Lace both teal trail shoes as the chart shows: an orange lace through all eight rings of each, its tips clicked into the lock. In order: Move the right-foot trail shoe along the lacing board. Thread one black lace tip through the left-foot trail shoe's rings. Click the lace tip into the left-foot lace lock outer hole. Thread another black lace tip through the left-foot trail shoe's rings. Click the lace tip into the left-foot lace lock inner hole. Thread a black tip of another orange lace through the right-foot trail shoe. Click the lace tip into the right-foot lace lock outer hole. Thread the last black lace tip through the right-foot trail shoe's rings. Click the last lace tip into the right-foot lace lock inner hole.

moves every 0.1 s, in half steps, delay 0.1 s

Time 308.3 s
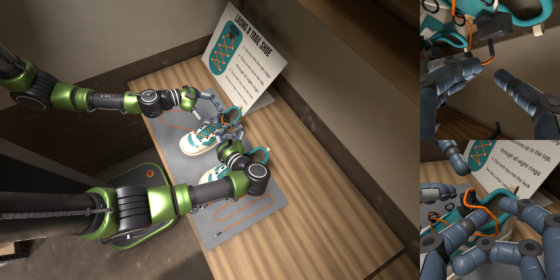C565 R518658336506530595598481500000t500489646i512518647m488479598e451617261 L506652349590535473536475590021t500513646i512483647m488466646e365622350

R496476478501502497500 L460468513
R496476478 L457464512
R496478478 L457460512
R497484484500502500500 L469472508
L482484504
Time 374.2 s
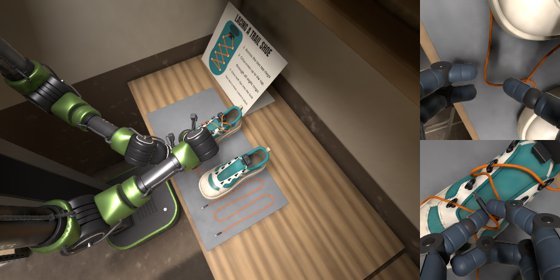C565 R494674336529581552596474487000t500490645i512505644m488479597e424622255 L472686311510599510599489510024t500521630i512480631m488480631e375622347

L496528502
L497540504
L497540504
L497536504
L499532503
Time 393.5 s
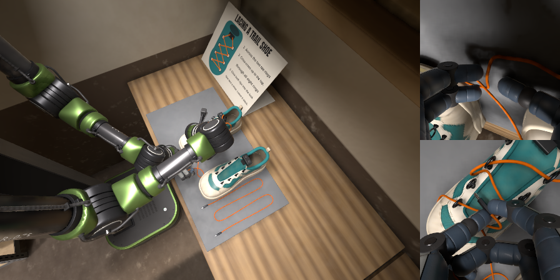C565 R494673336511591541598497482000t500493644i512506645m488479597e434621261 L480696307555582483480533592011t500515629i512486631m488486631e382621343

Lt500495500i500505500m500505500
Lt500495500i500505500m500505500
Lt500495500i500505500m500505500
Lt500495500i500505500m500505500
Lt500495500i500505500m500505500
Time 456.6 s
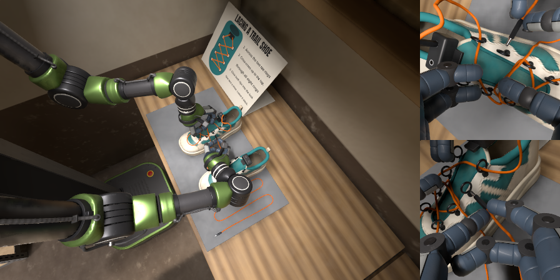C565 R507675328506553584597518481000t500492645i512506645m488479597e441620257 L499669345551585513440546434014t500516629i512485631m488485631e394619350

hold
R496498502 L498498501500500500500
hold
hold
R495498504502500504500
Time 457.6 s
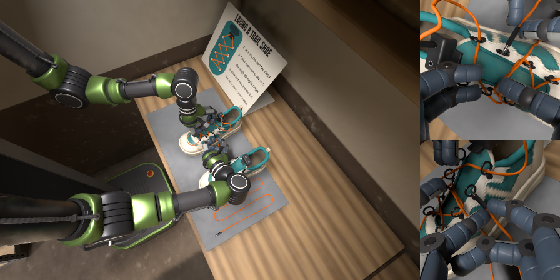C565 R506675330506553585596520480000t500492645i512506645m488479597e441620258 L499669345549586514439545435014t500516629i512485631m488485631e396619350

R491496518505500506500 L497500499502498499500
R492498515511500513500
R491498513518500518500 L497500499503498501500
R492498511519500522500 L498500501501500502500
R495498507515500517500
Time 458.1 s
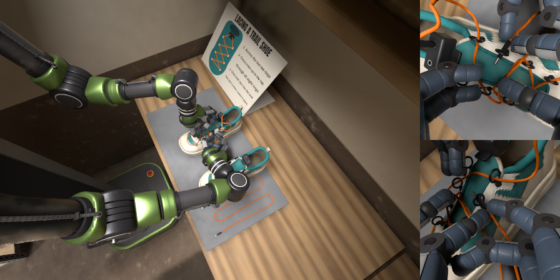C565 R504675333502547588594529482000t500492645i512506645m488479597e442620259 L499670344549586515440546435014t500516629i512485631m488485631e396619350

hold
hold
Rt500501500
hold
hold
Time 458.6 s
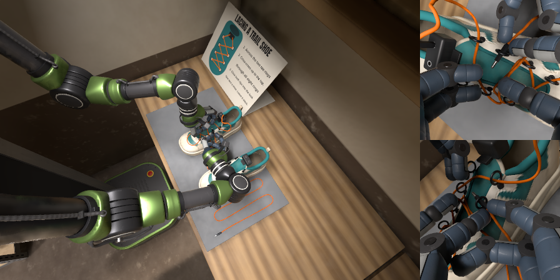C565 R504674334500543590592536484000t500492645i512506645m488479597e445619259 L499670345549586515439546435014t500516629i512485631m488485631e396619350

L497498499
R496498502
Rt500501500
L496498500
hold
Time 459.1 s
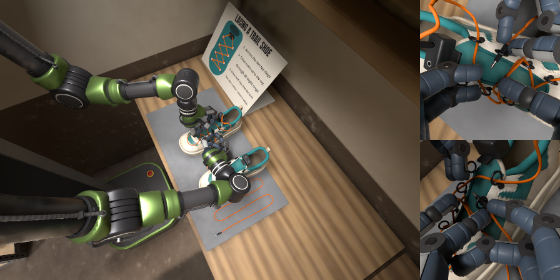C565 R504674334500543590592536484000t500493645i512506645m488479597e445619259 L499670344548586515439545435014t500516629i512485631m488485631e396619350

R496500502
hold
Rt500499500
Rt500498500 L501502497502500499500
L508506494506502499500
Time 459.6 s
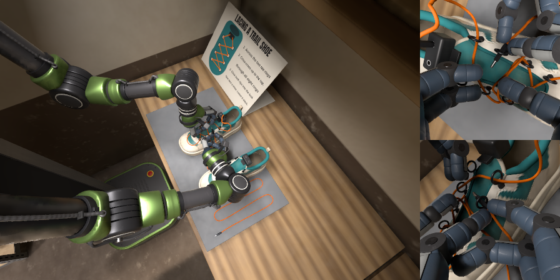C565 R504675334500543590592536484000t500493645i512506645m488479597e445619259 L499670344549586515439546435014t500516629i512485631m488485631e396619350

Rt500498500 L511512490507502501500
Rt500498500 L512512492
Rt500498501 L509512496
Rt500499501 L506510499502500499500
L503508501
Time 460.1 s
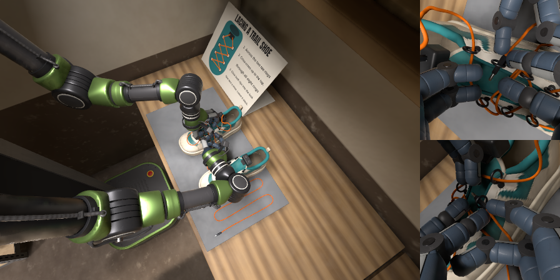C565 R504675334499543590592536484000t500491645i512505645m488479597e445619259 L501672343548586517438547437014t500516629i512485631m488485631e399618349

Rt500501501 L501506502
Rt500503501
Rt500502500
Rt500501499
Rt500499499
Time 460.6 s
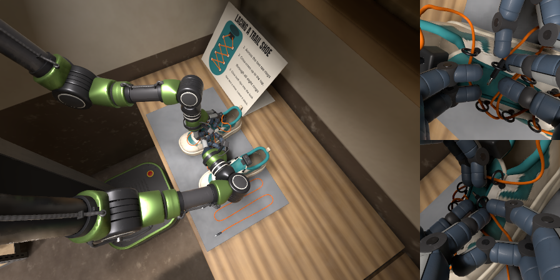C565 R504674334499543590592536484000t500492646i512505645m488479597e445619259 L502673343548586518439548437014t500516629i512485631m488485631e399618349

Rt500499499 Lt500496500i500504500m500504500
Rt500499499 Lt500495500i500505500m500505500
Rt500501499 L497498499i500505500m500505500
Lt500495500i500505500m500505500
Rt500503500 Lt500495500i500505500m500505500
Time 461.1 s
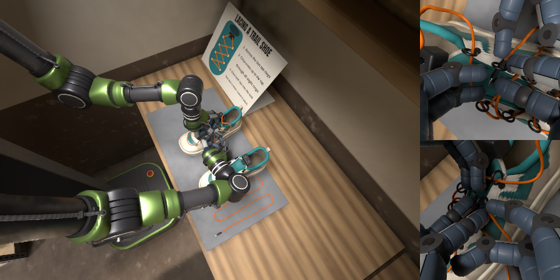C565 R504675334500543590592536484000t500490645i512505645m488479597e445619259 L502673343548586518439548437005t500512629i512489631m488490631e399618349

Rt500505500 Lt500495500i500505500m500505500
Lt500495500i500505500m500505500
Rt500505499 Lt500495500i500505500m500505500
Rt500505498 Lt500501500i500501499m500505500
Rt500503498 Lt500497498i500504497m500503498
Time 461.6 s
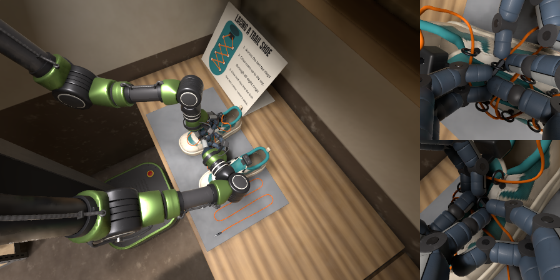C565 R504675334499543590592536484000t500493646i512505645m488479597e445619259 L502673343548586518439548437000t500506630i512494632m488496632e399618349

Rt500500499 Lt500493496i500507496m500505497
Rt500498499 Lt500490494i500509495m500506495
Rt500497499i500504501
Rt500497499i500504500
Rt500496500 Lm500505497
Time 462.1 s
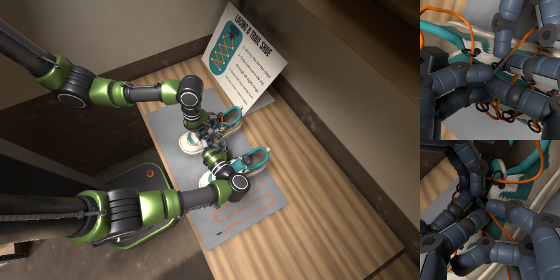C565 R504675334500543590592535484000t500490645i512506645m488479597e445619259 L502673343548586518439548437000t500504629i512495632m488498630e399618349

Rt500498501i500504501
Rt500500501i500505501
Ri500505501
Ri500505501
Rt500501500i500505501
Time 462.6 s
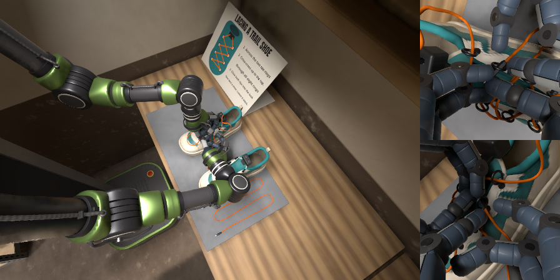C565 R504675334500543590592536484000t500488646i512512646m488479597e445619259 L502673343548586518439548437000t500504629i512495632m488498630e399618349

Ri500505501
hold
hold
L496496506505500502500
L496492511510500502500
L496490515514500502500
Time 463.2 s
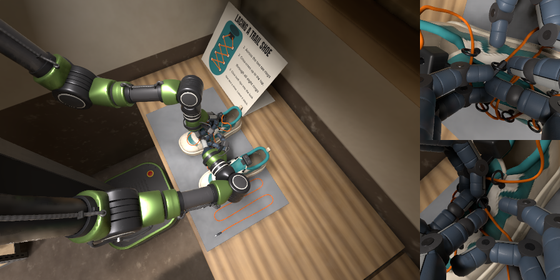C565 R504675334500543590592536484000t500489646i512518647m488479597e445619259 L502673343548586518438548438000t500504629i512495632m488498630e399618349

L494488516516500501500
L494490514516500497500
L492490511516498488500
L492492506514496473500
L491492504511496463500
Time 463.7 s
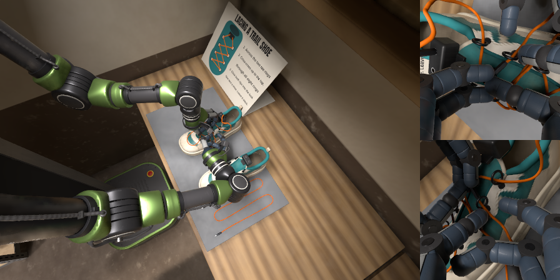C565 R504675334500543590592536484000t500489646i512518647m488479597e445619259 L501671347549583528439555443000t500504629i512495632m488498630e398618348

L488492503510496457500
L488492503509498454500
R497496499 L490492503511498453500
R497492495 L491492504509500454500
R498488487 L491490504509500454500
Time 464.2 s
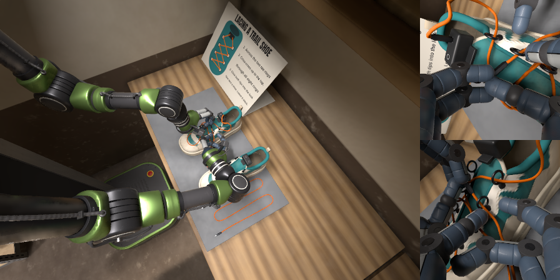C565 R504674334500543590592536484000t500489646i512518647m488479597e445619259 L500669348570562535460575447000t500504629i512495632m488498630e383622349

R497484484 L489490505509502454500
R495480485499500498500 L489490505511504453500
R491476491498500496500 L489490505511504453500
R488470499497500493500 L489490505509506454500
R487466504493500490500 L491490504507508454500
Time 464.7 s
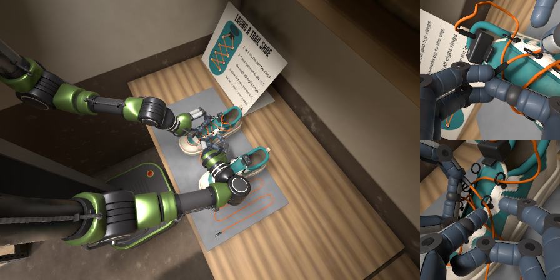C565 R503671331500543590592535483000t500489646i512518647m488479597e442620258 L499667349586533538487587453000t500504629i512495631m488498630e369622351

R485466510493500490500 L491492504506508462500
R485468514491500491500 L492494502503506470500
R485482519491498495500 L496494500502504481500t500496498i500505497m500503499
R486492522489498501500 Lt500497499i500504498m500501500
R490500516
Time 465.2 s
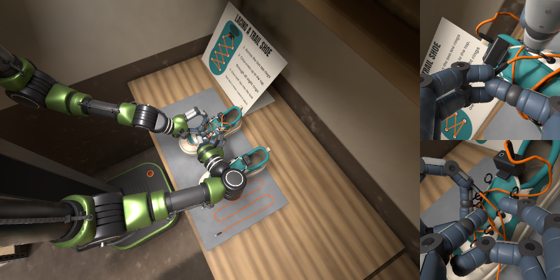C565 R500665334502549587594528482000t500489646i512518647m488479597e436621257 L498665349594507534509590456000t500504629i512495632m488498630e362622352

hold
hold
hold
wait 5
R497498508499500503500
R494496516500500504500
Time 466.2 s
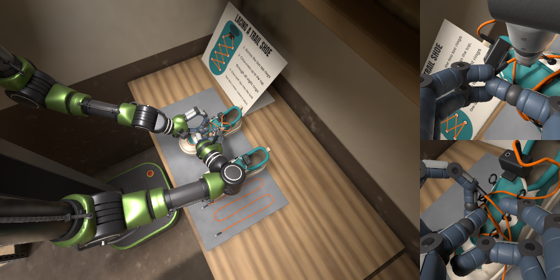C565 R500665335501551586594529481000t500489646i512518647m488479597e436621257 L498665349594507534509590457000t500504629i512495632m488497631e362622352

R492496524498500505500
R492498524500500504500
R494502520
R500508513
R503506507 L497500499
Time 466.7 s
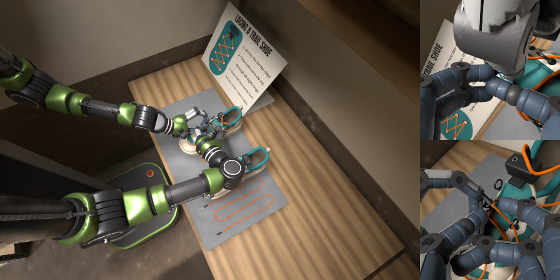C565 R498665340500552586593531481000t500489646i512518647m488479597e437621258 L498665349594507534509590457000t500504629i512495632m488497631e362622352

R506504504
hold
hold
hold
Rt500503499i500497501
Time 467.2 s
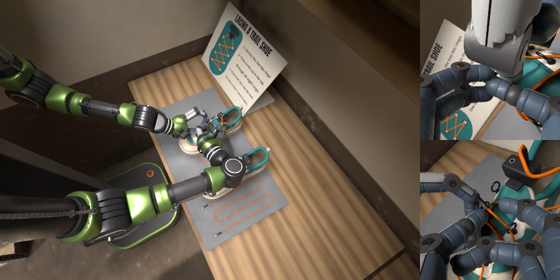C565 R500666341500552586593531481000t500490645i512517647m488479597e438621259 L498665349594507534509590457000t500504629i512495632m488497631e362622352

Ri500496500
Ri500495499
Ri500494498
Ri500495499
Ri500495499
Ri500495499
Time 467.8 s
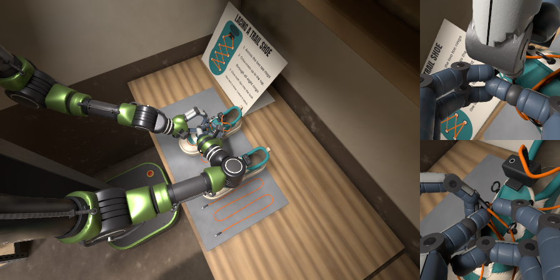C565 R500666341500552586593531481000t500492645i512511646m488479597e438621259 L498665349594507534509590457000t500504629i512495632m488497631e362622352

Ri500495499
Ri500496499
hold
hold
Rt500501500 Lt500498498i500503497
Rt500502500 Lt500504499i500498498m500496499
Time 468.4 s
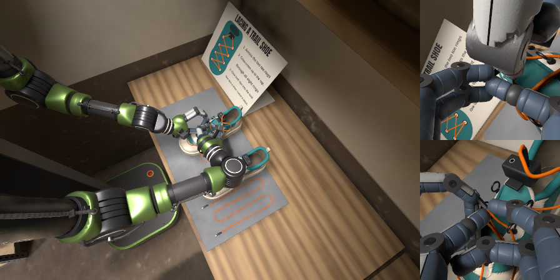C565 R500666341500552586593531481000t500492645i512506645m488479597e438621259 L498665349594507534509590457000t500504629i512495632m488497631e362622352

Lt500510500i500492499m500490500
Rt500503500 Lt500511501i500490499m500490500
Lt500509501i500491500m500491501
Ri500497499 Li500495500m500495500
Rt500501499i500495498 Li500498500
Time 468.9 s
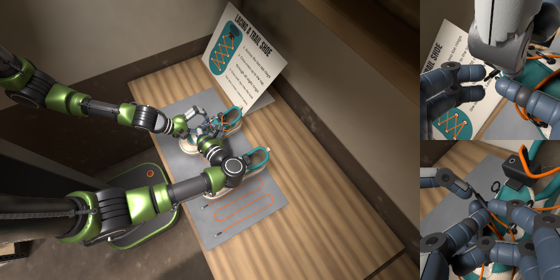C565 R500666341500552586593531481000t500493645i512507645m488479597e438621259 L498665349594507534509590457010t500515629i512486630m488488631e362622352

Ri500494497
Rt500499499i500494497
Rt500499499i500494497
Rt500499499
hold
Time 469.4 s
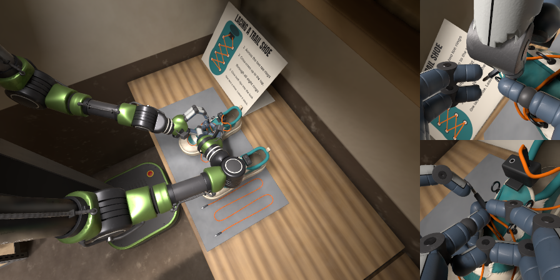C565 R500666341500552586593531481000t500491645i512504644m488479597e438621259 L498665349594507534509590457014t500516629i512485631m488485631e362622352

Rt500502499 L494498501
Rt500504500i500497499 L487496500
L480496501
L478494500
L477492502
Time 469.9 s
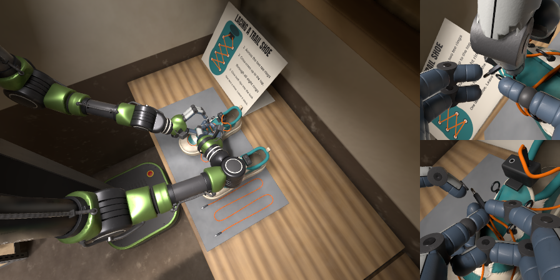C565 R500666341500552586593532481000t500492645i512504644m488479597e438621259 L497665349594507534509590457015t500517630i512485631m488485631e361622352

L476492505
L479494508
L487496506
hold
Lt500499500
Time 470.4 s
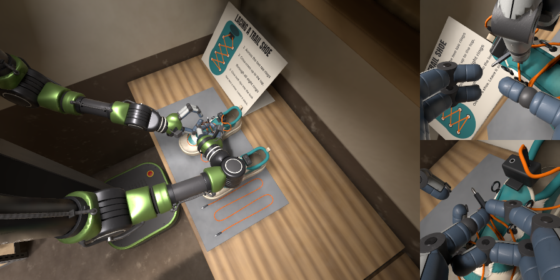C565 R500666341500552586593531481000t500492645i512504644m488479597e438621259 L493663350594507534509590456015t500517630i512485631m488485631e356621353

R498498501
hold
R498498501496500495500 L500500504496498506500
R500496500491502486500 L504502513486494518500
R500496500487502477500 L510502520477492526500
R500496500484504472500 L513502523473494531500
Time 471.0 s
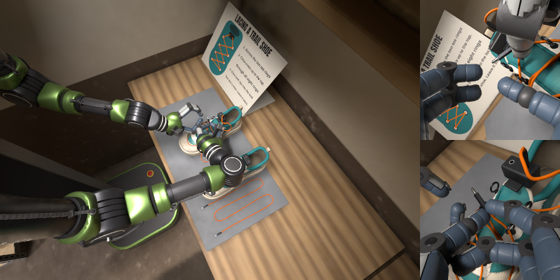C565 R500666341502554584594527480000t500492645i512504644m488479597e438621259 L493664352592514536505588452014t500516630i512485631m488485631e357621352

R503496501483504470500 L513502523468498531500
R503496501483504470500 L513502523466500532500
R503496501483504470500 L511502523466502530500
R501496502483504468500 L513502523465506528500
R500496500483504468500 L513504523463508524500
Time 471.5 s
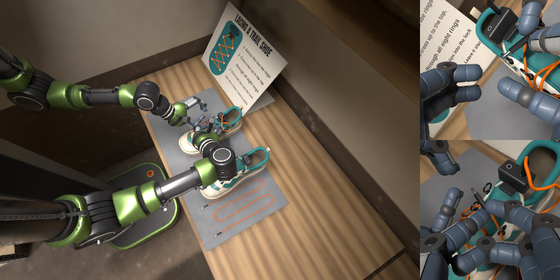C565 R501666341519562576597501475000t500492645i512504644m488479597e430622257 L496666357585545529485571431014t500516629i512485631m488485631e365622350

R501496502483502470500 L512504521462510523500
R500496500483502470500 L510504517461512521500
R503498501483502470500 L508504516460516519500
R501498502483504470500 L507506514459518517500
R501498502483502470500 L507506514460518515500
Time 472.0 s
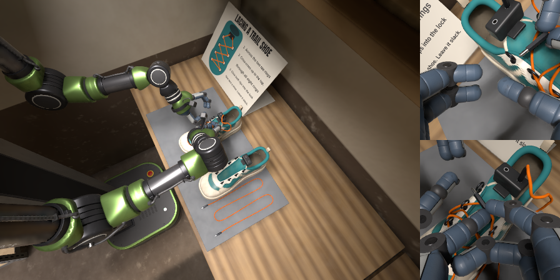C565 R502666341533565568594479475000t500492645i512504644m488479597e426622255 L498667360579561508470548418014t500516629i512485631m488485631e374622351

R501496502483502470500 L508506512460518515500
R501498502483502470500 L507506510461520512500
R501498502484502468500 L505506506461520512500
R501498502484500468500 L504508503461520512500
R501500502484498468500 L503508496460520513500
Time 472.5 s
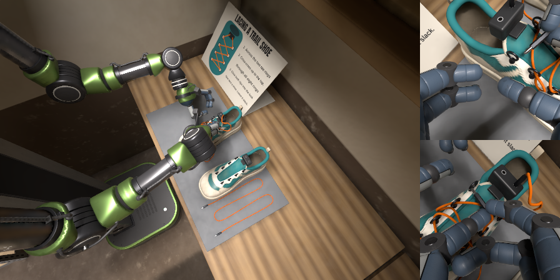C565 R503665341550563559585453478000t500492645i512504644m488479597e421622252 L500669362570567475453516413014t500516629i512485631m488485631e389620358

R501500502485498469500 L502508495460518513500
R501500502485498469500 L502508495460518513500
R501500502485498469500 L502508495460516515500
R500500500488498475500 L501506497466512512500
hold
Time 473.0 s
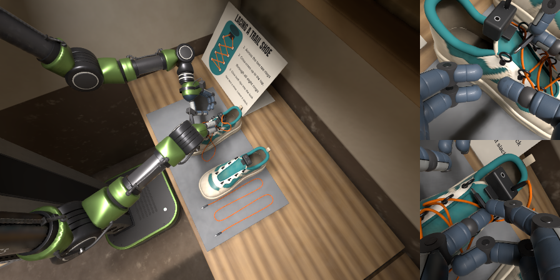C565 R504666342562557553573433486000t500492645i512504644m488479597e419622250 L500671360559561448443486419014t500516629i512485631m488485631e403615367

R499498498498500492500
hold
L496498497500500500500
hold
R499500503503498501500
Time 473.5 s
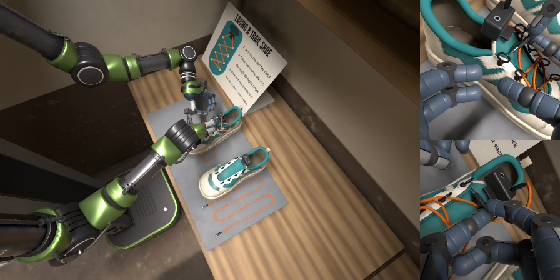C565 R504665342564555553571430487000t500492645i512504644m488479597e418622250 L500671360558560445442482420014t500516629i512485631m488485631e404614368

R500502504506498504500 L500500500
R501504506508496503500
R499504507
R498506510504498500500
R496504511
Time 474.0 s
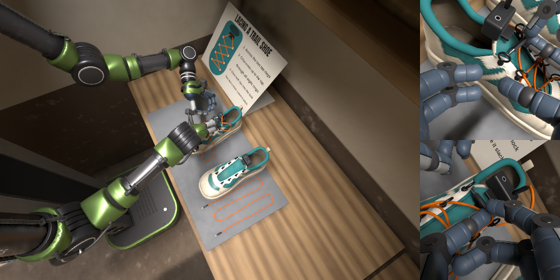C565 R504666343563554556572432485000t500492645i512504644m488479597e419622250 L500671360558560445442482420014t500516629i512485631m488485631e405614368

R496504511
hold
hold
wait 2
R496500502
R496502506497500499500
